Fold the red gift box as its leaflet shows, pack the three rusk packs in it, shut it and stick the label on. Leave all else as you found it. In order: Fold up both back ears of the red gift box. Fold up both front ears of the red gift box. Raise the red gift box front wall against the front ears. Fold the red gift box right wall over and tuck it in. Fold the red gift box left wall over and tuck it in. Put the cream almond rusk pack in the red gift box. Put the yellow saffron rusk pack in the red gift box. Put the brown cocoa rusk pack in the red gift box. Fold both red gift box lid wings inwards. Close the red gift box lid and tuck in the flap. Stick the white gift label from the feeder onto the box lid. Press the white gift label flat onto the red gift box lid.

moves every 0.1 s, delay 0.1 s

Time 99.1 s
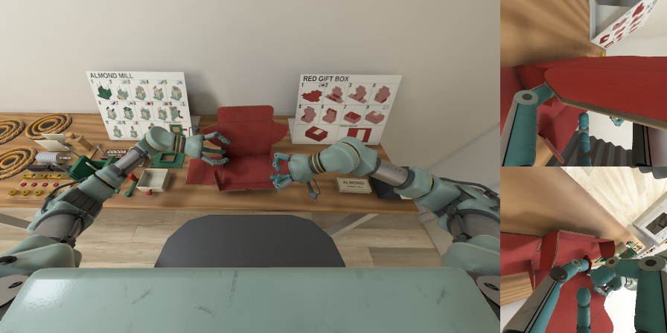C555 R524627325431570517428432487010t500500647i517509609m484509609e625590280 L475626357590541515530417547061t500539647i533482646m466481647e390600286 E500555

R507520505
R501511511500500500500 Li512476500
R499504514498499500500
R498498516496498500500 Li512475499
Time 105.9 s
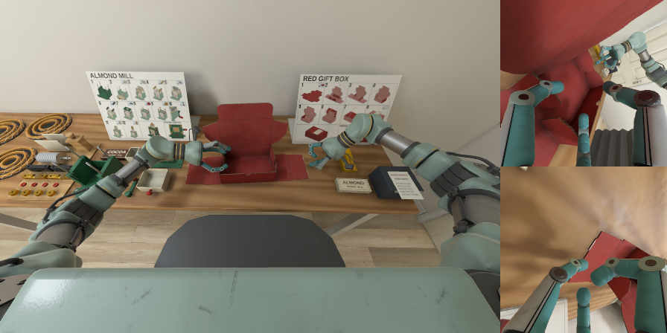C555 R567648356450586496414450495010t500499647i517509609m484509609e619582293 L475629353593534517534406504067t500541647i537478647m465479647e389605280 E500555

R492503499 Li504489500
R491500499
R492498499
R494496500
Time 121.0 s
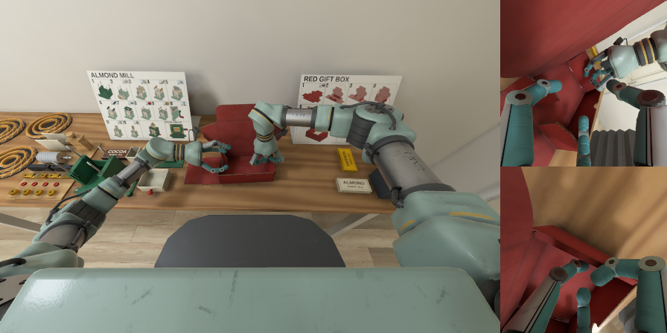C555 R518640355512599501507500400010t500501646i517509609m484509609e573566325 L476628353594530516529404505076t500547647i539477646m461477646e392606280 E500555

Rt500496503
hold
hold
R504501499499500507500 Lm499495499
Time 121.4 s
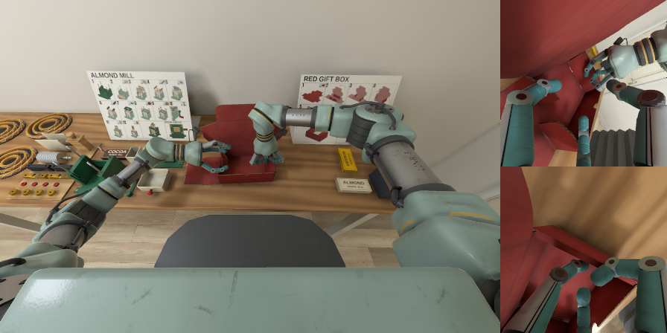C555 R518640355512599501507500400010t500501646i517509609m484509609e573566325 L476628353594530516529405505078t500547647i540477647m459476647e391606280 E500555

R503498499498500519500t500495503
R502494499497500530500 Li512478497
R501491500497500536500
R500490500498500538500t500497501
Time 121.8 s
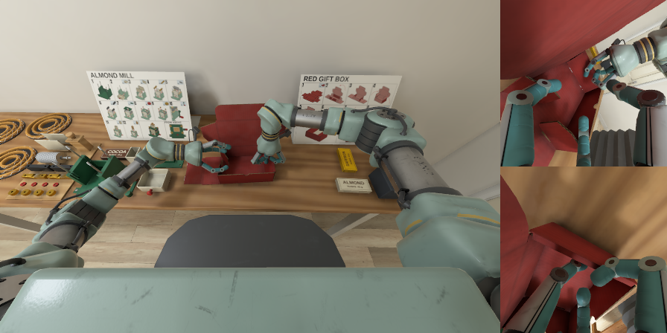C555 R517639355490599499507499400011t500498648i517509608m484509609e586572320 L476628353594530516529405505078t500547647i541477647m459476647e391606280 E500555

R499491500498500538500 Li511479497
R501491500498501538500
R503489501498501538500t500500499 Lm500495500
R508488502499501534500 L498510501
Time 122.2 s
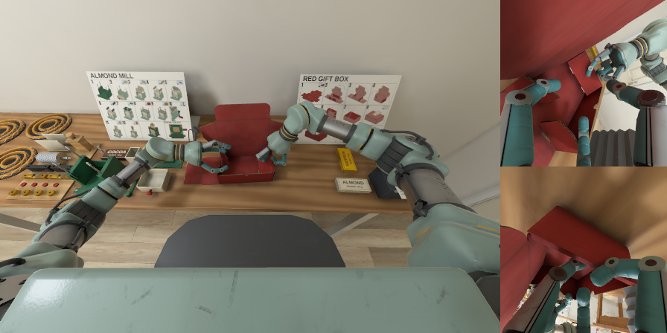C555 R516636354448585495507499400012t500497649i517509608m484509609e599584309 L475628353594530516530405505079t500547647i541476647m459476647e390606280 E500555

R513487502499501527500t500502499
R518487502500500521500t500502499i499500500 Lm501496500
R520487502499500516500t500502499
R523489502495504512500t500502499 Li510479498
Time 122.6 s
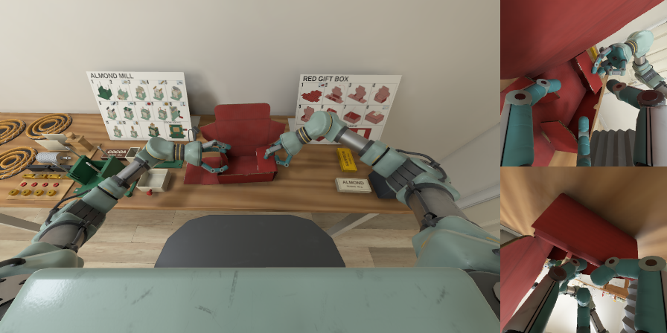C555 R520631355424565494507500400011t500498647i517509608m484509609e606590301 L475628353594530516530405505079t500547647i541477647m459476647e390606280 E500555

R526491502487510507500
R531493502480515503500 Lm502496500
R534492502476517501500
R537488502472521498500
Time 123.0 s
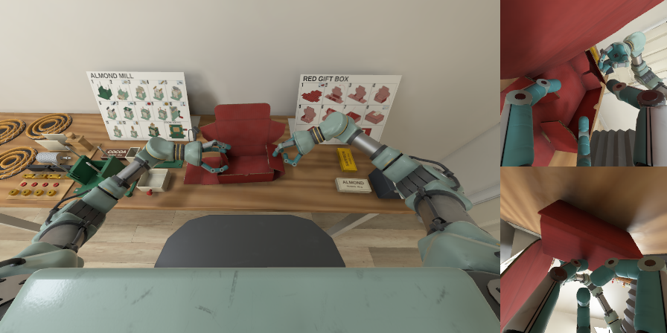C555 R528628355418557494498488401009t500500647i516509608m484509609e610590297 L475628353594530516530405505079t500547647i541477647m459476647e390606280 E500555

R539483501467526494500
R541477501463530490500
R541475501462532488500 Li509479498
R541474501461533488500e516473497
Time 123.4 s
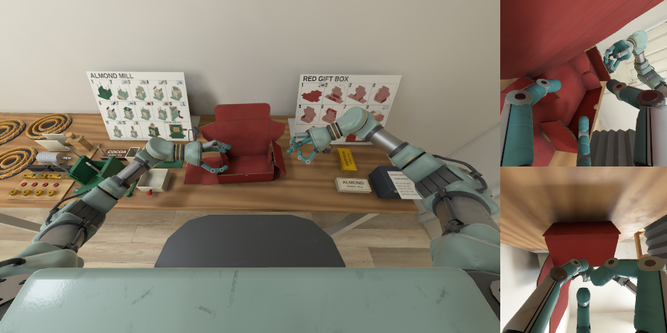C555 R543622356421561497464450422009t500500647i516509608m484509609e619581294 L475628353594530516530405504078t500547647i541477647m459477647e390606280 E500555

R541475502461533488500e512474500
R532480501469526490500 Lm502496500
R518488501482515494500
hold
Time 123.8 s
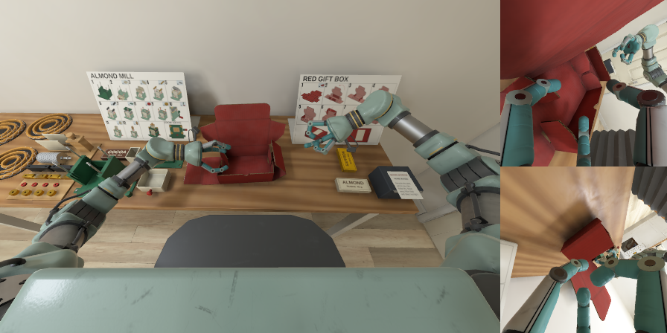C555 R557615357429570496435432466009t500500647i516509608m484509609e623574293 L475628353594530516530405504078t500547647i541477647m459477647e390606280 E500555

hold
hold
Rt500499501i500500501 Li508479498
Rt500486505i504502513m496502513 Lm502496499
R499499500t500458508i520511532m480512532
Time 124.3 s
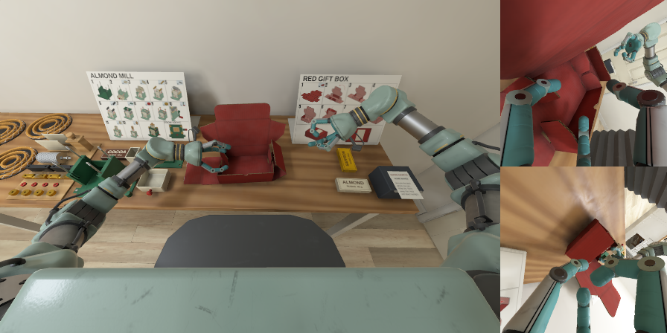C555 R558614357429571495434432469010t500499647i516509609m484509609e623574293 L475628353594530516530405504078t500547647i541477647m459477647e390606280 E500555

Rt500440505i542524537m458525537
Rt500438496i549529523m451529523
Rt500457491m465520506 Lm501495500
Ri517510498m483509498
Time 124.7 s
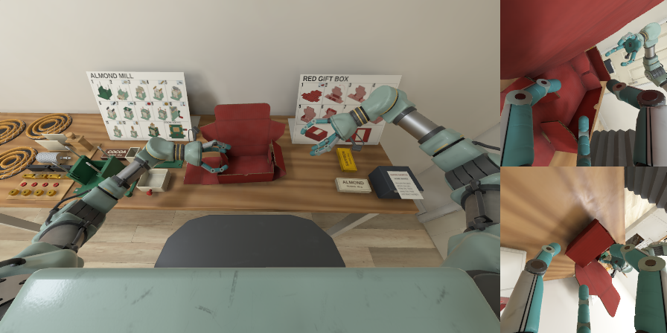C555 R558614357429571495434432469108t500440654i554531648m446532648e623574293 L475628353594530516530405504077t500547647i541477647m460477646e390606280 E500555

Lm501495501
hold
R498500500499500500500t500506500i496498500m504498500
R496501500498501501500t500515500i490494500m511494500 Li507479498
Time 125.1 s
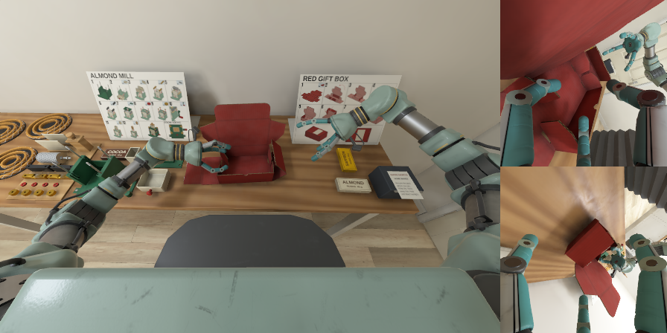C555 R558614357429571495434432469142t500418646i571541647m429541647e623574293 L475628353594530516530405504078t500547647i541477647m459477647e390606280 E500555

R494503500497502502500t500513500i490494500
R493505501497503503500t500509500i491495500m509495500
R493505501497503503500t500505500i491495500m509495500
R493505501497503503500t500504500i491495500m510495500
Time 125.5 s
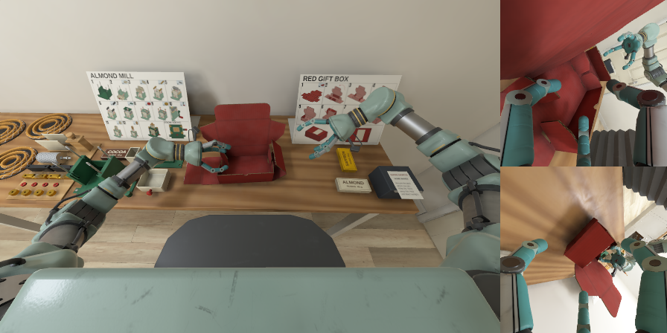C555 R556616357428569495435429473118t500434647i559534647m442534647e622575294 L475628353594530516530405504078t500547647i541477647m459477647e390606280 E500555

R493505500496503503500t500504500i491495500m509495500
R492505500496503503500t500506500i491495500m509494500
R492505500496503502500t500507500i491494500m510494500
R492504501497502502500t500508500i490494500m510494500
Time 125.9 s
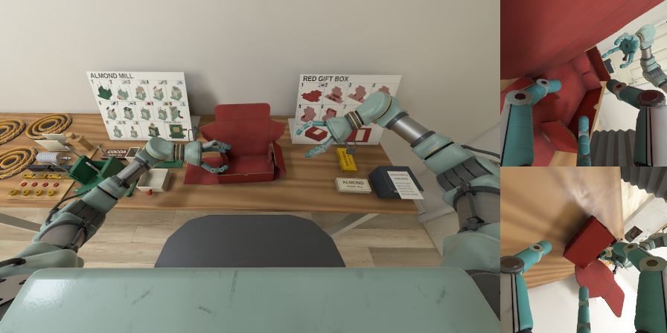C555 R554617357425566494437426479097t500440647i547528647m453527647e620578294 L475628353594530516530405504078t500547647i541477647m459477647e390606280 E500555

R492505500497502503500t500508500i490494500m510494500
R492505500497503503500t500508500i490494500m510494500
R493505500496503503500t500508500i489494500m511494500 Lm502496499
R493504501496503503500t500511500i495497500m505497500
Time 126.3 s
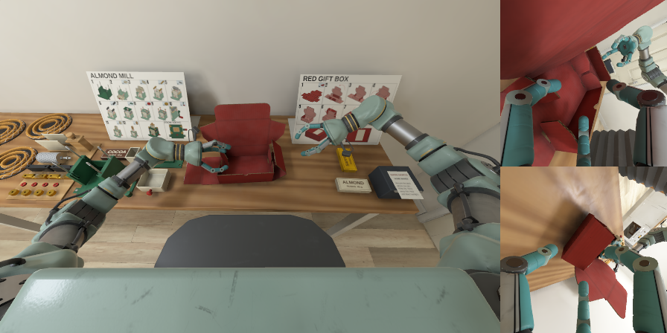C555 R551619357423563494439423484072t500450647i536520647m465520647e619580294 L475628353594530516530405504078t500547647i541477647m460477647e390606280 E500555

R493505501496503503500t500512500i495497500m505498500
R492505500497503503500t500512500 Lm501495500
R492505500497503502500t500504499i490495498m509495498
R492504500497502502500t500514495i478488491m521488491 Lm500495500
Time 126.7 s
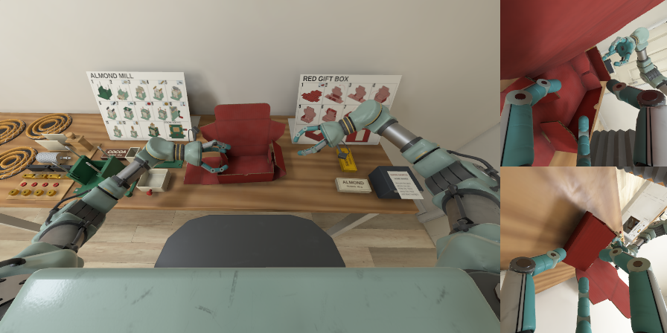C555 R549621357420560494441420489053t500464647i530517647m471517647e618582294 L475628353594530516530405504077t500547647i541477647m460477646e390606280 E500555

R493505501496502503500t500502500i501500500m499500500
R493505500496503503500i507504502
R492509500497503503500
R488520499498502502500 Li507478498
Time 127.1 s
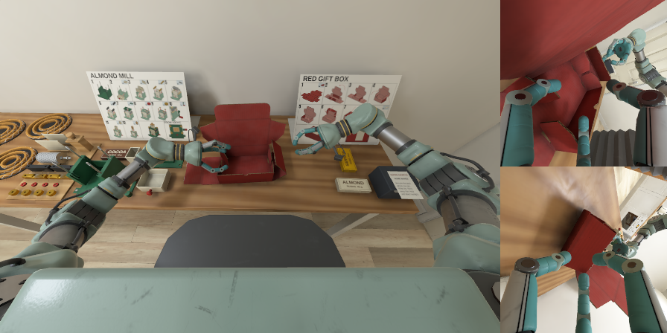C555 R547623357418557494443418495045t500468646i526515646m475515646e617585294 L475628353594530516530405505077t500547647i540477647m460477646e390606280 E500555

R483531499499501502500
R475532498 Lm500495501
R470523499500500502500
R467513498500500500500
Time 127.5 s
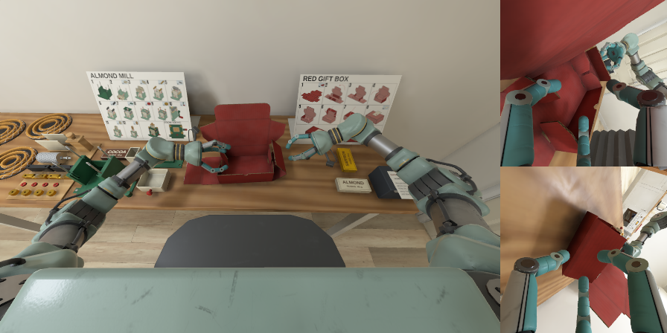C555 R540633357417555494445416497050t500467647i528516647m472516647e612591295 L475628353594530516530405505078t500547647i540477647m459476647e390606280 E500555

R469506498500500498500
R473498498501500494500
R475491498501500489500
R476488499501500484500
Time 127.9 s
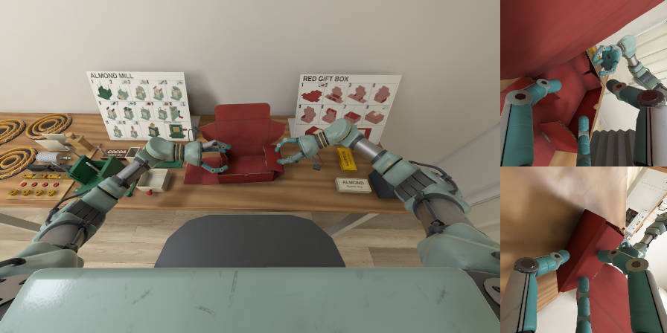C555 R530635356418557495443418496050t500467647i528516647m471517647e609592297 L475628353594530516530405504078t500547647i540477647m459476647e390606280 E500555

R476489499501500480500
R475492499501500478500 Lm502496499
R476495498501500478500t500501500
R481499499501500478500
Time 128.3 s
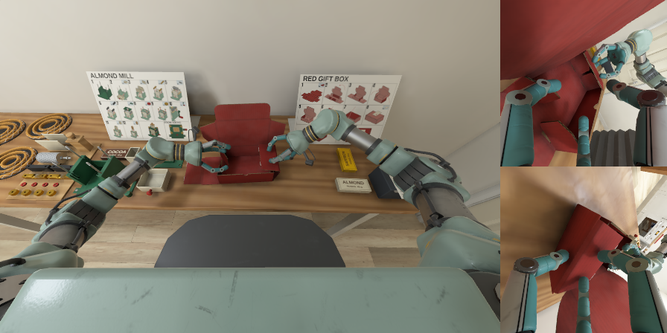C555 R522632356434575495425434495051t500466647i528516647m471517647e605584305 L475628353594530516530405505078t500547647i540477647m460476647e390606280 E500555

R488503499501500479500t500502499
R492505500501500479500
R494506499501500479500t500502499
R494508499501499478500 Li507478499
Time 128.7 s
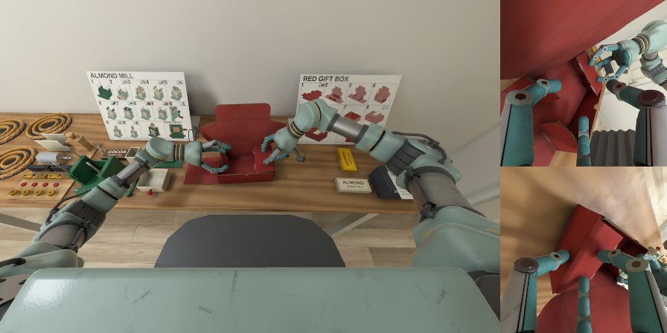C555 R519634356455589497411455494050t500467646i528516647m472517647e597577313 L475628353594530516530405504077t500547647i540477647m460477646e390606280 E500555

R494511499501500478500t500501500 Lm500496500
R495514500501500478500
R495515500501500479500 Li507478498m500495500
R497516500501500481500t500501501
